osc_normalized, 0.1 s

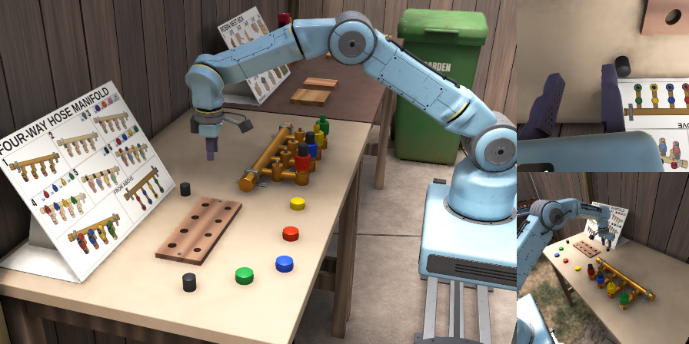R 692 148 102, 0 0 -100, -19 98 -1, 41. Camera 204 1311 662, 27 -86 -44, -95 -30 0

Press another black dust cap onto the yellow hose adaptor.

[0.077, 0.071, -0.051, -0.002, 0.004, 0.017, -0.13]
